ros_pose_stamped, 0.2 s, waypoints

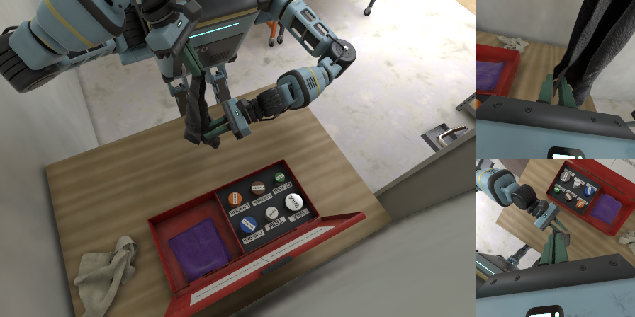R 402 -145 1243, 31 30 -90, 71 -70 0, 2. L 429 -144 1012, -12 -93 -34, -99 12 1, 13. Base. Camera 838 -279 1690, -38 24 -89, 44 90 5
right_pose: {position: {x: 0.4023, y: -0.1454, z: 1.2427}, orientation: {x: -0.900, y: -0.375, z: -0.206, w: 0.083}}
right_gripper: {position: 0.0024}
left_pose: {position: {x: 0.4287, y: -0.1442, z: 1.0122}, orientation: {x: 0.544, y: -0.612, z: 0.378, w: 0.432}}
left_gripper: {position: 0.0135}
base: {forward: 0.0000, left: 0.0000, turn_left: 0.000}

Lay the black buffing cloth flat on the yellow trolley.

right_pose: {position: {x: 0.4024, y: -0.1455, z: 1.2423}, orientation: {x: -0.900, y: -0.375, z: -0.205, w: 0.083}}
right_gripper: {position: 0.0030}
left_pose: {position: {x: 0.4286, y: -0.1451, z: 1.0012}, orientation: {x: 0.544, y: -0.612, z: 0.378, w: 0.432}}
base: {forward: 0.0000, left: -0.0001, turn_left: 0.000}
